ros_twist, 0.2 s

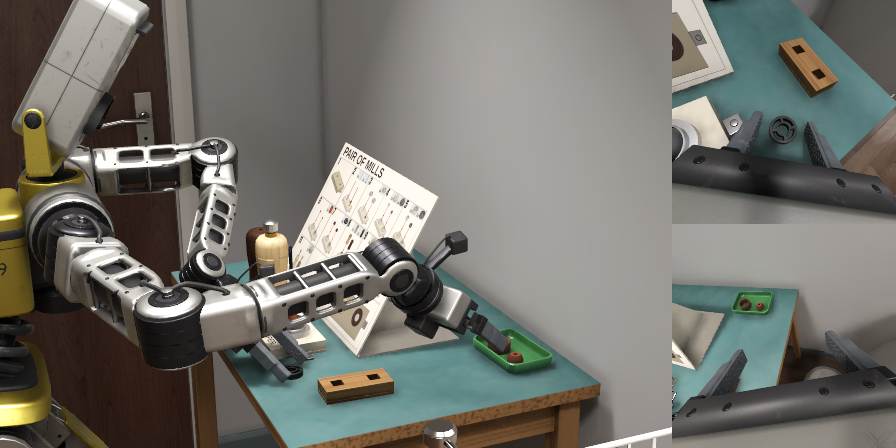R 557 -435 152, 69 29 -66, 39 -92 0, 110. L 371 -177 18, 55 -50 -67, -68 -74 0, 60. Base. Camera -79 -1690 773, 32 90 -31, 94 -34 -2

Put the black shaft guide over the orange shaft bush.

right_twist: {linear: {x: 0.000, y: 0.000, z: 0.000}, angular: {x: 0.00, y: 0.00, z: 0.00}}
right_gripper: {position: 0.110}
left_twist: {linear: {x: 0.002, y: -0.001, z: -0.002}, angular: {x: -0.05, y: 0.03, z: 0.00}}
left_gripper: {position: 0.026}
cmd_vel: {linear: {x: 0.000, y: 0.000}, angular: {z: 0.00}}
